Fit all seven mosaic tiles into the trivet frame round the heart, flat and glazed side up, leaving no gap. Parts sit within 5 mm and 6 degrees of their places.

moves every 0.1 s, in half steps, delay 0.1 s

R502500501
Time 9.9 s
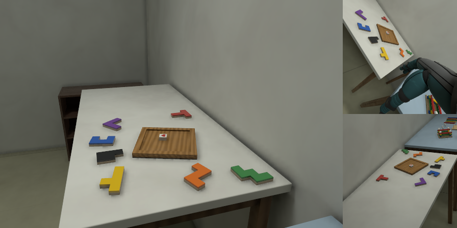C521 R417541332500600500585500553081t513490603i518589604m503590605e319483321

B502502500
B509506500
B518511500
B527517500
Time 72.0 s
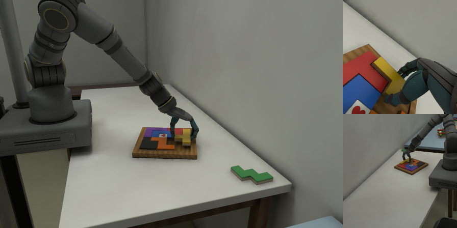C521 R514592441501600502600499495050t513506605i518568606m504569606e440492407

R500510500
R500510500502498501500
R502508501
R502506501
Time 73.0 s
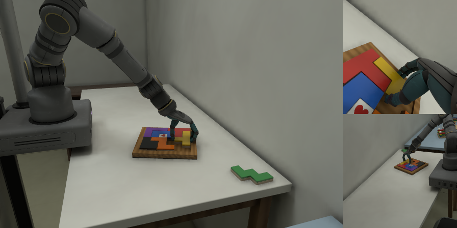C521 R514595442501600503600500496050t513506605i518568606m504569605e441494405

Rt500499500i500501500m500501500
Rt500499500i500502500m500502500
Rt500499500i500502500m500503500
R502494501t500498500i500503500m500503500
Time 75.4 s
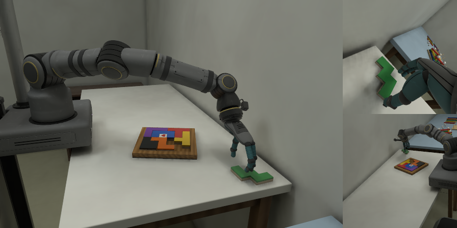C521 R553591398500600501534501406064t513501604i518577606m504578605e465525420

hold
R501510498
R503520499
R503532499
R503536499
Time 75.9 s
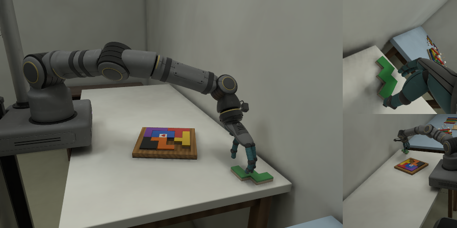C521 R554592398500600500534500406064t513501604i518577606m504578605e466526421

R501530498
R500522500t500503500i500499500m500497500
Rt500506500i500497500m500495500
Rm500495500
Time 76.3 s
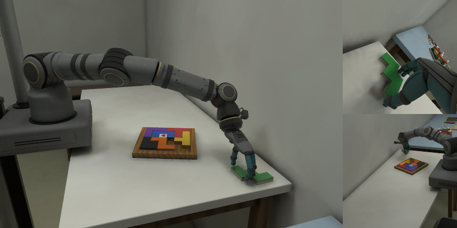C521 R554597397500600500534500406064t513501604i518577606m504577605e467530421

Rt500505500i500497500m500495500
Rt500505500i500497500m500495500
Rt500501500i500497500m500498500
Ri500496500m500501500
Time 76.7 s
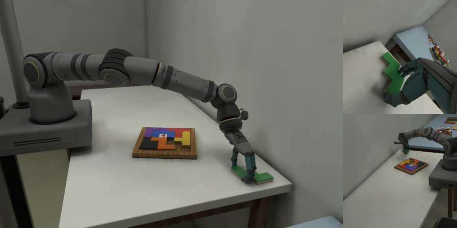C521 R554598398500600500534500406054t513506604i518573606m504572605e467530422

hold
Ri500501500m500499500
Rt500509500i500497500m500497500
Rt501516499i500492499m500494499
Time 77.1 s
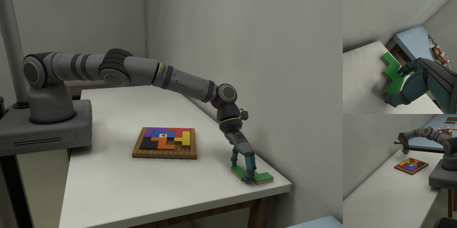C521 R554598398500600500534500406052t513507604i518572606m504572605e467530422

Rt501519498i500489499m500493499
hold
R500492500t501519498i500488499m500492499
R497482501
R492464506
R483450513498504499500
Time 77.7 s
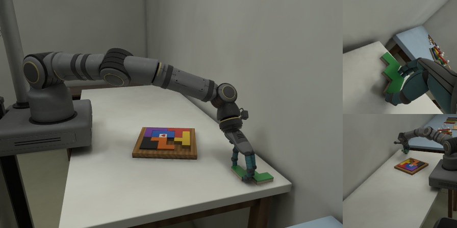C521 R554597398500600500534500406050t513508604i518571605m504571605e467529421

R460446531499508497500
R435454550501514498500
R413470566501518498500
R401484577501522498500
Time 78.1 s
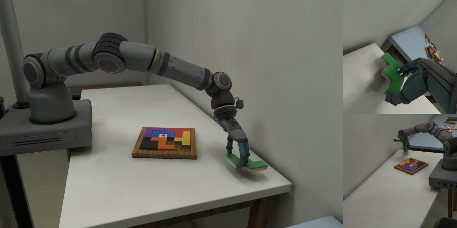C521 R548589402501600500530499405050t513508605i518571605m504571605e463518418

R396494582501524498500
R393498583501524498500
R393500585501524498500e474450510
R394502586501522498500
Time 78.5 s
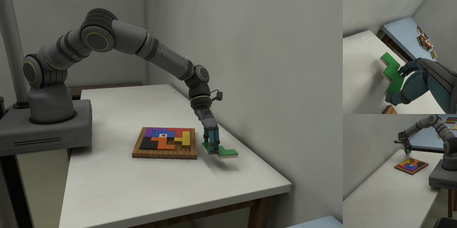C521 R531587416503600500517499402050t513508605i518571605m504571605e457504418

R395504584501522498500
R398506581501522498500
R415510569500520500500
R434512554502516501500
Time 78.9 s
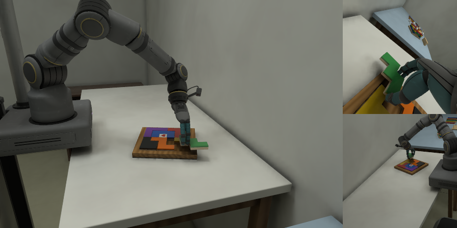C521 R513588430505600499504499400050t513508605i518571605m504571605e453497421

R460510533502510501500
R480506517
R494502506
hold
